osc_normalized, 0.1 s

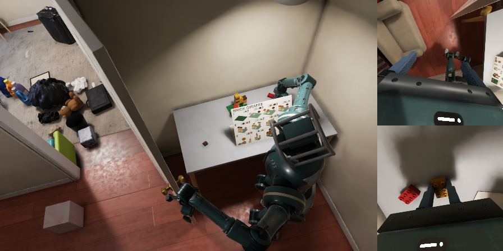R 127 -714 23, -1 -1 -100, -74 67 0, 30. L 431 368 490, 0 0 -100, 0 -100 0, 110. Base. Camera 194 616 1625, 29 -49 -82, -94 -31 -14

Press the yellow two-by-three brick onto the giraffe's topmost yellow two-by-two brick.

[0.000, 0.000, 0.000, 0.000, 0.000, 0.000, 1.00, 0.000, 0.000, 0.000, 0.000, 0.000, 0.000, -1.00, 0.000, 0.000, 0.000]
